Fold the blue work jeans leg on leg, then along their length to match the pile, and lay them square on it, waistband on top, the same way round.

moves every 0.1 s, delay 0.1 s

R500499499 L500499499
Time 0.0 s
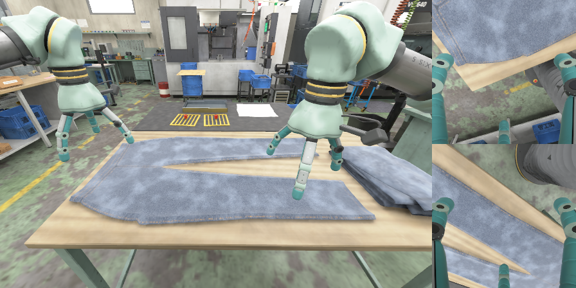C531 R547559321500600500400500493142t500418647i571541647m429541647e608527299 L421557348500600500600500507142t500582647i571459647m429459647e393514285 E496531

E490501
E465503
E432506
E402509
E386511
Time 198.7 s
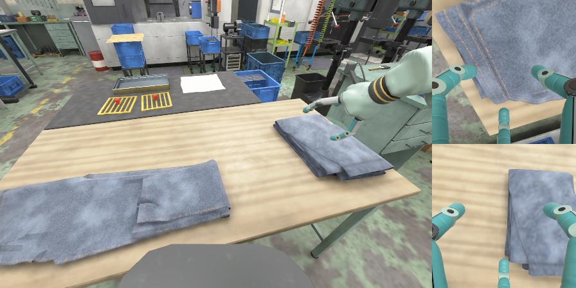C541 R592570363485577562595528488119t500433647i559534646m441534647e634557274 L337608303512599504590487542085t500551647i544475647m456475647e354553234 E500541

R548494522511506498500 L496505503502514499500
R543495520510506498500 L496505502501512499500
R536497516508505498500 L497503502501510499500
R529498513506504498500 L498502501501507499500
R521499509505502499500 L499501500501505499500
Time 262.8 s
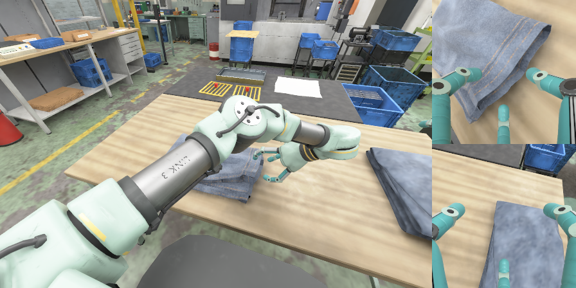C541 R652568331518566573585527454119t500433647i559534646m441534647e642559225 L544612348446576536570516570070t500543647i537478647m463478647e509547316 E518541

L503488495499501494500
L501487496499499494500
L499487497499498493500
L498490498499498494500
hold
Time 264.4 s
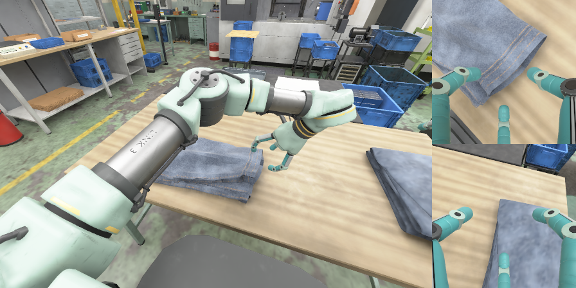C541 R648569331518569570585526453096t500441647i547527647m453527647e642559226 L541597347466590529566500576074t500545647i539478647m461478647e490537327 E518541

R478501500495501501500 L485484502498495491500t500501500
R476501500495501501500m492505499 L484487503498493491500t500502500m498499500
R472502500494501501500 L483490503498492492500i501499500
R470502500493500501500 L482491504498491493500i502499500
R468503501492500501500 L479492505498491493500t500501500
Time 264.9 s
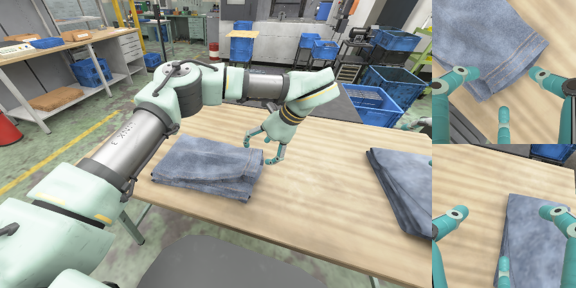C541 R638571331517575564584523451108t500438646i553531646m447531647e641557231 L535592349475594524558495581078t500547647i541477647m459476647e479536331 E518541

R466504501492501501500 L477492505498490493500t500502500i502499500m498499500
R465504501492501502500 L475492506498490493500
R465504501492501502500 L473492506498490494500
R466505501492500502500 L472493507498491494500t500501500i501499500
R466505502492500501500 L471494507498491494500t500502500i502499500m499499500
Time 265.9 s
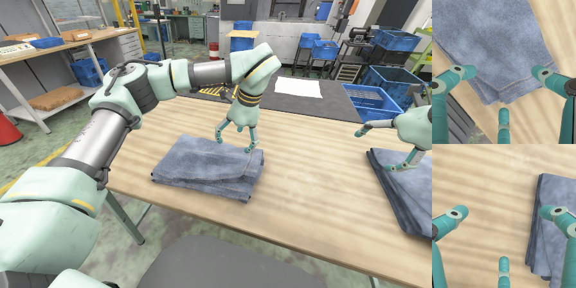C541 R611576333514588545582515445108t500438646i554531646m447531647e635551250 L514588355489599512532492594086t500551647i544475647m456474647e451539337 E518541

R467507503492499502500 L469496508498491494500t500502500i502499500m498499500
R467507503493497503500 L470497508498491494500
R468508503493495503500 L471498508498490494500t500502500m498499500
R468508503493494504500 L472499507498491494500i501499500
R468508503493494504500 L473499507497492495500i501499500
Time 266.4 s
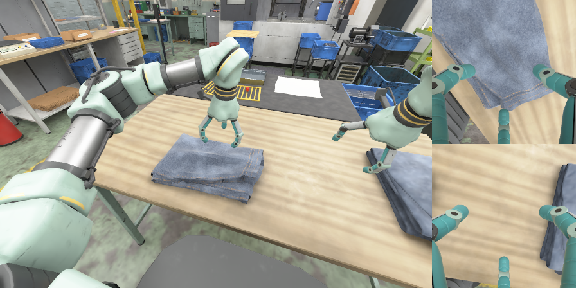C541 R598580334509593536584513447108t500438646i554531646m447531647e631550259 L503587358497600509518492598090t500553647i546474647m454473647e438544337 E518541

R468509503494494504500e486508522 L473501507497493496500t500501500i501499500
R469510503494494504500 L473502507497493496500t500502500i502499500m498499500
R469510504494493504500 L473503507497492496500
R469510504494493504500 L473504507497492496500t500502500i502499500m498499500
R469511504493493504500 L473505507497492496500
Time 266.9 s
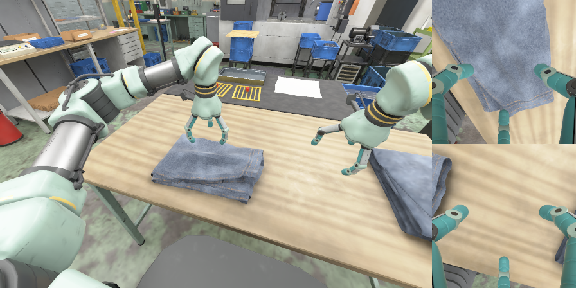C541 R585585336500596528588513454108t500438646i554531646m447531647e625553267 L492589361502600504507496600094t500556647i548472647m452472647e427547335 E518541

R469512504493494505500 L473506507497493496500t500502500i502499500m498499500
R469512504493494505500 L474507507497493496500t500501500
R470512504494494504500 L474509507497493496500t500501500
R471512504494494504500 L474509507497493496500t500501500
R472512504494494504500 L473510506497493496500t500502500i502499500m499499500
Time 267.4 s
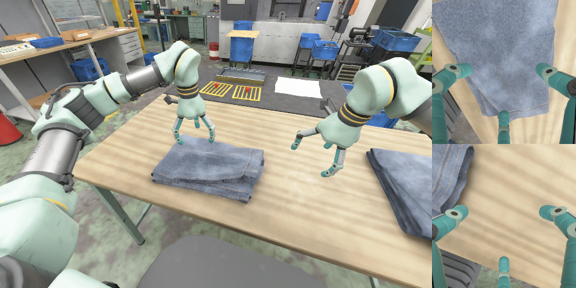C541 R573591338492598518591514460108t500438646i554531646m447531647e619555275 L481592365508600500496500600098t500557647i549471647m451471647e417552332 E518541

R474512503495494504500 L473510507497493497500
R476511503495495504500 L473511507497492497500t500502500m498499500
R479510503496495503500 L475511507497493497500
R481508503496496503500 L478511506497493497500i501499500m498499500
R484507502497496502500 L480510504498494497500t500501500
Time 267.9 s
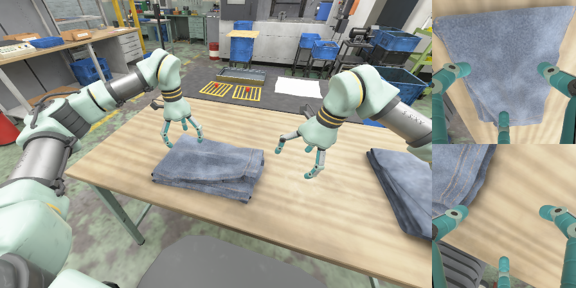C541 R563596340486599510593516466108t500438646i554531646m447531647e613558281 L471598368513599496486506599102t500560647i551471647m449470647e409556328 E518541

R486506501497497502500e487509510 L483508504498495497500t500502500i502499500m498499500
R489505501e489509508 L486506503499496498500
R492504500498498501500e491505507 L490505502499497498500t500502500i502499500m498499500
R494502500 L493503501
R497501499499499501500 L496502500
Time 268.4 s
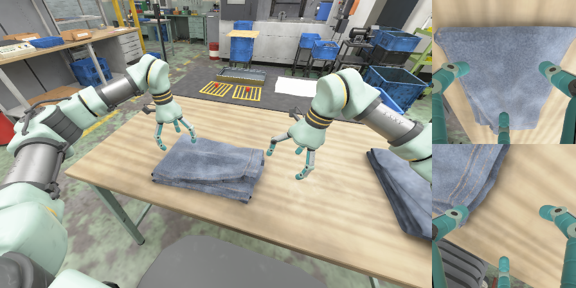C541 R558598340484599506594517469108t500438646i554531646m447531647e609559283 L465600370516599495481508598107t500562647i553469647m447469647e405558326 E518541

L498500499
R500499499
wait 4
L501498499
L503498498
hold
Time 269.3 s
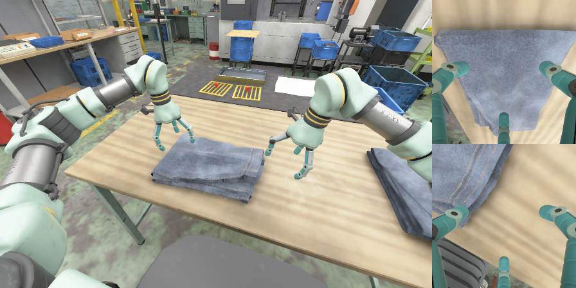C541 R557598341484599505593517469108t500438646i554531646m447531647e609559284 L464601370517598495481508598107t500562647i553469647m446469647e405558326 E518541

L502498498
hold
hold
R499499499
R498499500 L501499499
R494499501 L501500499
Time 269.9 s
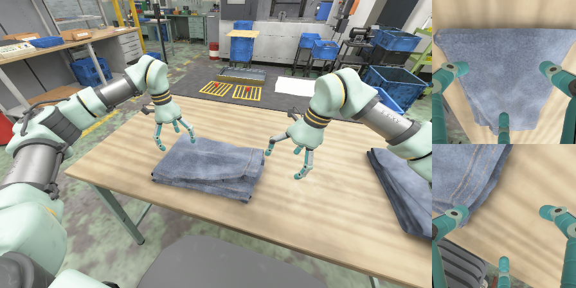C541 R557598341484599505593517469108t500438646i554531646m447531647e608559284 L465600370517598495481508598108t500562647i553469647m446469647e405558326 E518541

R491499503 L502502499
R487499504 L502503498
R485499506 L502504498
R481499507 L502505498
R478500509 L503506498
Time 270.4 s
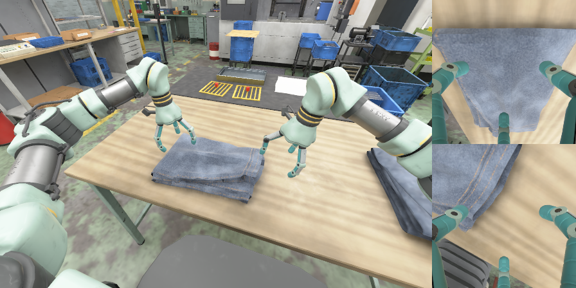C541 R552598343484599505593517469108t500438646i554531646m447531647e605559286 L465602370517598495481508598108t500562647i553469647m446469647e405559326 E518541

R475501510 L503508498
R474501511 L503509497
R474501511 L503509498
R474502511 L503508498
R474503510e473503513 L503508498
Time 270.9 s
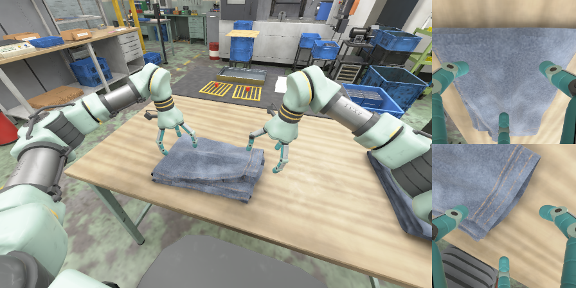C541 R541599348484599505593517469108t500438646i554531646m447531647e595558293 L467606369517598495481508598108t500562647i553469647m446469647e405562326 E518541

R475503510e473504512 L502509497
R475503510e473504511 L502509498
R476504510e472505511 L502509498
R476504510e472504510 L502509498
R477505510e473502509 L502509498
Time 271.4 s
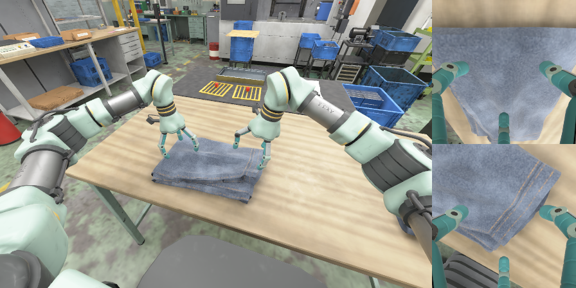C541 R531601353484599505593517469108t500438646i554531646m447531647e584560297 L467611369517598495481508598108t500562647i553469647m446469647e406564325 E518541

R477506510 L501509498
R477508510 L501509499
R476510511 L500509499
R476514511 L500509499
R477517510 L500509498
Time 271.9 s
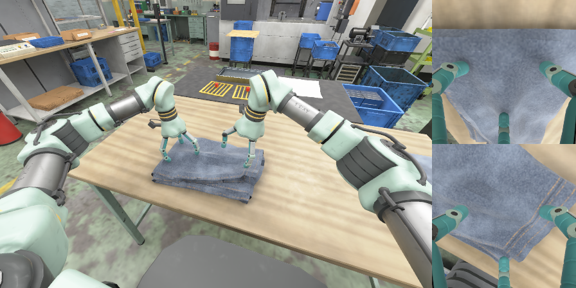C541 R521606358484599505593517469108t500438646i554531646m447531647e573561300 L467616369517598495481508598108t500562647i553469647m446469647e406567325 E518541

R480519509 L501508498
R486520506 L501508498
R492520503 L501508499
R497519500 L501507499
R499518499 L501506499
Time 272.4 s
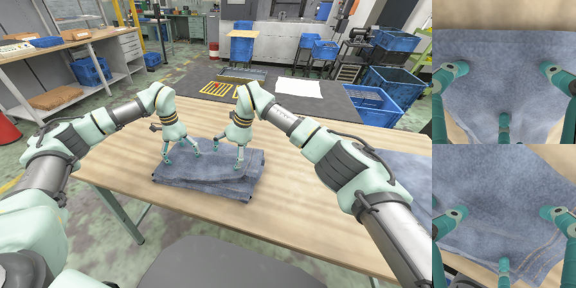C541 R515613361484599505594517469108t500438646i554531646m447531647e566564301 L468619369517598495481508598108t500562647i553469647m446469647e406569325 E518541

R500516498 L500505498
R500513498 L500504498
R500509499 L500503498i501500500
R500506499 L500503499
hold
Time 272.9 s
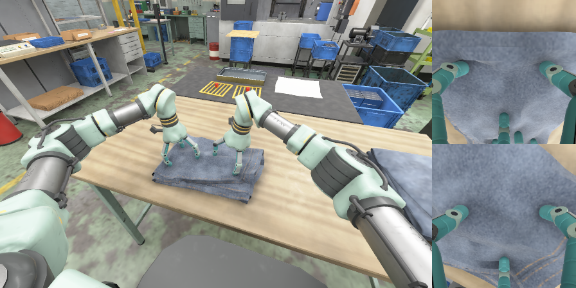C541 R515620362484599505593517469108t500438646i553531646m446531646e565568301 L467621369516599495481508598108t500562647i553469647m446469647e406570325 E518541

hold
hold
Lt500500499
hold
Li502501500
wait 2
R501502498i501499500m499499501 L500502498t500500501
R501503498 L500503498
L501503499t500499501
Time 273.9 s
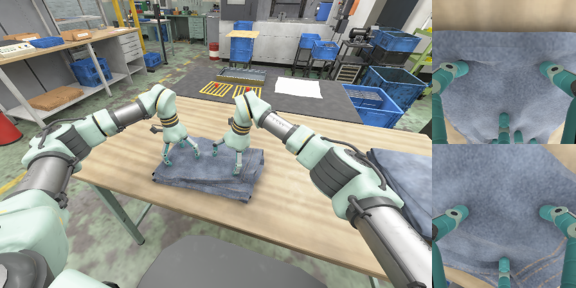C541 R515620362484599505594517469109t500438646i554531646m446531646e565568301 L467621369516599495481508598108t500562646i553469646m446469647e406570325 E518541

R501503498501501500500i500500501 L501503499500501500500
R502503496501503500500 L502503500500502500500
R503503495501504500500 L504503501500504499500i502501501
R504503492501506501500 L505503503500506499500
R504503490501508501500 L507502504500508499500
R504502489500509501500 L508502504500509499500i500504501
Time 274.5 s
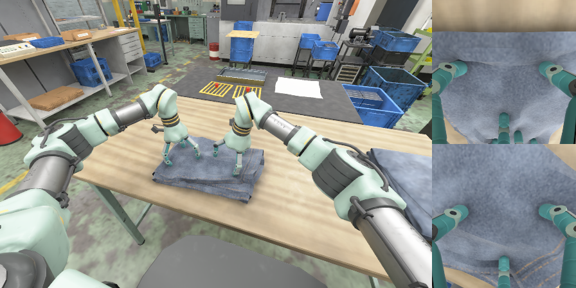C541 R515620361484599506593517466107t500437646i555530647m448530647e567569301 L468621370516599494483508598109t500561647i555467646m446469647e407569326 E518541

R504503488500510501500m496502500 L509502504500510499500t500501500
R504503488500510500500i498502500m495503500 L509503504500510499500i499506501
R504503487500510500500m494503500 L509503504500511499500t500502500
R504503487500510500500i498503499 L510503504500511499500t500498500i497504501m503502500
R504503487500510501500m494504499 L510503504501511499500t500494500i492506501m508505500
